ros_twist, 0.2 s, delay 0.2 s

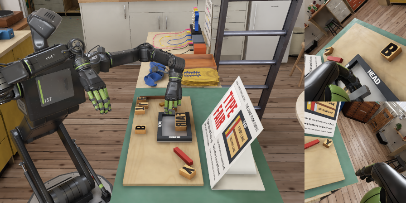R 425 30 264, 0 0 -100, 100 0 0, 96, tips 15 -12 123, 21 106 124, 4 106 125, -13 107 122, -28 104 102. L 426 395 89, -1 -1 -100, -61 79 0, 11, tips 15 -34 124, 24 -60 125, 7 -60 125, -10 -43 55, -22 -42 51. Base. Camera 1361 -490 828, -68 56 -47, 65 76 -3

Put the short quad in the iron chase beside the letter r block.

right_twist: {linear: {x: 0.002, y: 0.000, z: -0.001}, angular: {x: 0.00, y: 0.00, z: 0.00}}
right_gripper: {position: 0.096}
right_thumb: {thumb_x: 0.000, thumb_y: 0.000, thumb_z: 0.000}
right_index: {index_x: 0.000, index_y: 0.000, index_z: 0.000}
right_middle: {middle_x: 0.000, middle_y: 0.000, middle_z: 0.000}
right_ring: {ring_x: 0.000, ring_y: 0.000, ring_z: 0.000}
right_little: {little_x: 0.000, little_y: 0.000, little_z: 0.000}
left_twist: {linear: {x: 0.181, y: -0.065, z: -0.038}, angular: {x: -0.02, y: -0.02, z: 0.27}}
left_gripper: {position: 0.000}
left_thumb: {thumb_x: 0.000, thumb_y: 0.000, thumb_z: 0.000}
left_index: {index_x: 0.000, index_y: 0.000, index_z: 0.000}
left_middle: {middle_x: 0.000, middle_y: 0.000, middle_z: 0.000}
left_ring: {ring_x: 0.000, ring_y: 0.000, ring_z: 0.000}
left_little: {little_x: 0.000, little_y: 0.000, little_z: 0.000}
cmd_vel: {linear: {x: 0.000, y: 0.000}, angular: {z: 0.00}}
